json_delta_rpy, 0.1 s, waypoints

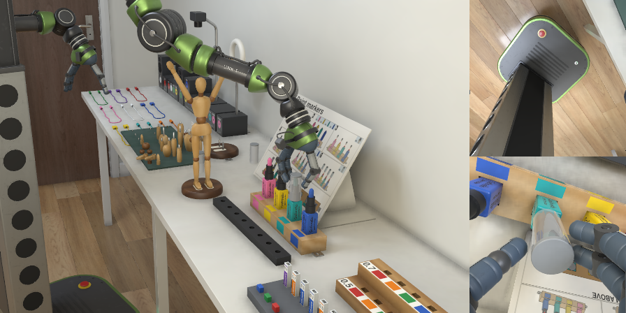R 393 -726 151, 0 7 -100, -13 99 7, 35, tips 0 -26 145, 12 26 146, -12 26 147. L 236 159 243, 0 0 -100, 57 -82 0, 126, tips 0 75 145, 12 -74 147, -12 -74 147. Base. Camera -569 -1673 697, 59 73 -34, 78 -62 1

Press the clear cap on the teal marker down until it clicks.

{"right": {"position": {"x": 0.1, "y": 0.1, "z": 0.9}, "rotation": {"roll": -0.2, "pitch": 0.7, "yaw": 0.1}, "grip": 0.31, "thumb": {"thumb_x": 0.0, "thumb_y": -2.6, "thumb_z": -0.1}, "index": {"index_x": 0.0, "index_y": 2.3, "index_z": -0.1}, "middle": {"middle_x": 0.0, "middle_y": 2.2, "middle_z": -0.1}}, "left": {"position": {"x": 0.1, "y": 1.0, "z": -0.2}, "rotation": {"roll": 0.0, "pitch": -0.2, "yaw": 0.0}}, "base": {"forward": 0.0, "left": -0.4, "turn_left": 0.0}}
